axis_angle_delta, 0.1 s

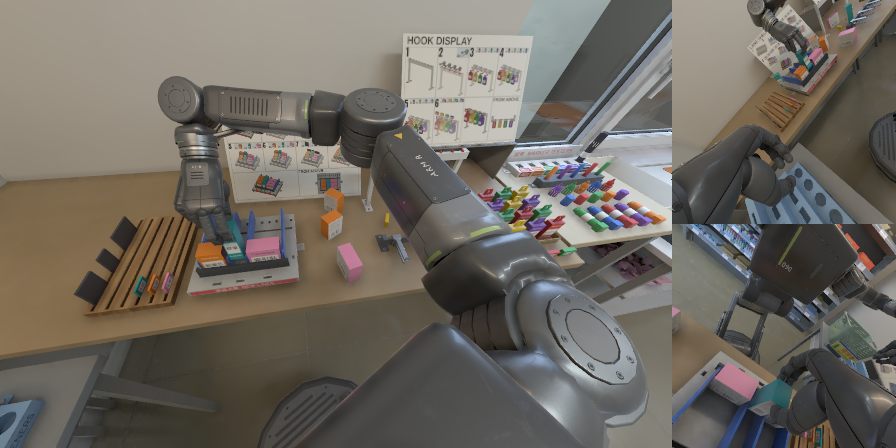R 451 -51 161, 0 2 -100, -90 44 1, 30, tips 14 24 124, 23 69 125, 6 69 125, -10 43 56, -22 41 51. L 305 400 207, 0 -1 -100, -70 71 0, 16, tips 14 -31 124, 24 -62 125, 6 -62 125, -10 -40 66, -22 -39 60. Base. Head -36 45. Camera 87 -45 509, 53 -42 -74, -58 -81 4

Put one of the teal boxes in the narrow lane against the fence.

right position: -0.2 0.1 -1.8; rotation: 0.77 -0.52 -0.37 0.8; gripper: 1.5; thumb: 0.1 1.3 -0.3; index: -0.1 -0.6 -0.2; middle: 0.0 -0.6 -0.2; ring: 0.0 0.0 0.0; little: 0.0 0.0 0.0
left position: 0.0 0.0 0.0; gripper: 1.6; thumb: 0.0 0.0 0.0; middle: 0.0 0.0 0.0; ring: 0.0 0.0 -0.1; little: 0.0 0.0 0.0
base: 0.0 0.0 0.0
